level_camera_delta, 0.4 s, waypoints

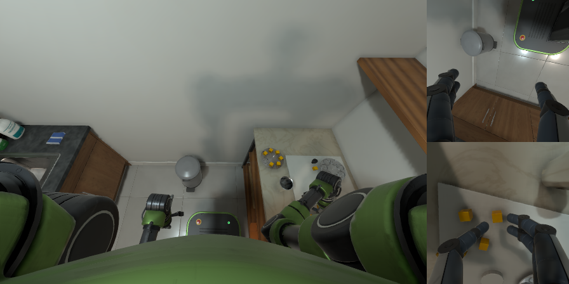R 529 902 128, -1 100 4, -31 -4 95, 30, tips 0 -24 145, 12 23 147, -12 23 147. L -228 868 81, -8 96 28, 4 28 -96, 126, tips 0 75 145, 12 -74 147, -12 -74 147. Base. Camera 1791, 0 87 50, 100 0 0

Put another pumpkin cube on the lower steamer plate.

R501537500499499500501t500500500i500500500m500501500 Li500500500m500500500 B500500500
